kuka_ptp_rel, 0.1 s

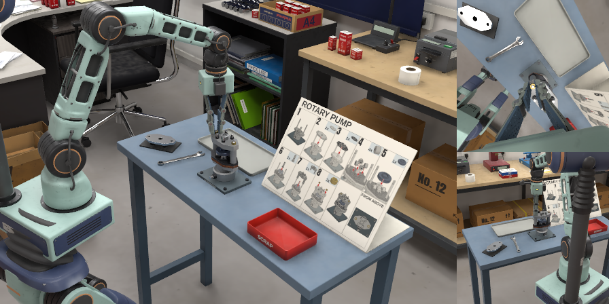R joints 24 18 5 94 -1 68 -72, 483 -167 171, 0 0 -100, 80 -60 0, 12. Torso joints 286. Base. Camera -782 -1147 981, 70 52 -49, 60 -80 2

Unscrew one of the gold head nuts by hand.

PTP_REL {A1 1.53, A2 0.13, A3 1.90, A4 -0.07, A5 -0.63, A6 0.03, A7 -12.18}
GRIP(6.6)
